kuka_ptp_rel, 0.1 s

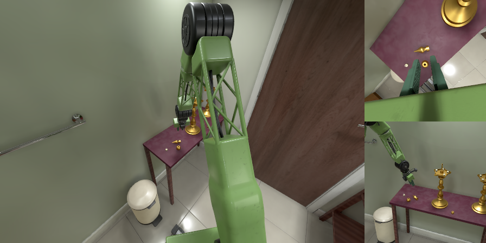R joints -7 33 123 -1 1 0, 792 84 878, 39 4 -92, 13 -99 1, 24. Torso joints 566. Base. Head -9 35. Camera 27 181 1504, 81 -12 -58, -15 -99 0

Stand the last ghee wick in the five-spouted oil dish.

PTP_REL {A1 -1.21, A2 1.18, A3 0.57, A4 0.73, A5 -1.90, A6 -0.94}
